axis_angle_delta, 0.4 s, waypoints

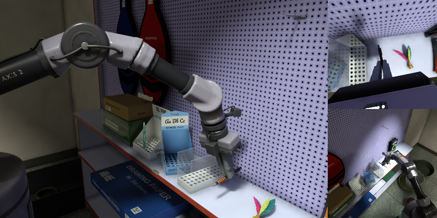R 671 -269 86, 35 -5 -94, 8 -99 8, 7. Camera 101 -716 483, 57 77 -27, 80 -59 0

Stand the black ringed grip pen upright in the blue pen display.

position: -0.3 3.2 7.4; rotation: -0.54 -0.84 -0.07 19.8; gripper: 0.0
